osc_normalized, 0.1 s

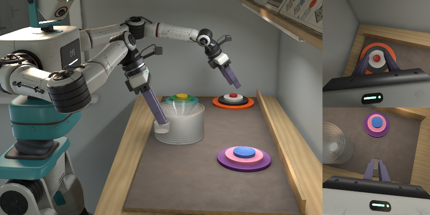R 463 -152 164, 42 3 -91, 9 -100 1, 17. L 723 482 108, 52 21 -83, 38 -92 0, 56. Base. Camera 597 -1339 603, -11 94 -32, 99 11 -2

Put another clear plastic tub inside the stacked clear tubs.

[0.023, 0.133, 0.046, -0.005, -0.005, 0.048, 0.68, 0.000, 0.000, 0.000, 0.000, 0.000, 0.000, 0.13, 0.000, 0.000, 0.000]
